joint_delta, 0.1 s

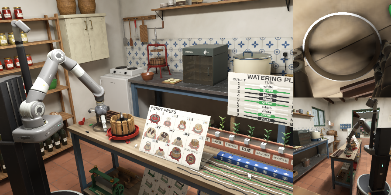R joints -77 36 -26 114 16 41 -98, 339 405 20, 0 0 -100, -51 86 0, 152, tips 0 -98 173, 30 93 177, 0 98 174, -30 92 177. Torso joints 719. Base. Camera 1148 -1282 799, -24 92 -30, 97 23 -8

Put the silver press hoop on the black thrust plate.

R499500499500499500501500t500530511i500483506m500484506r500484506 B500500500
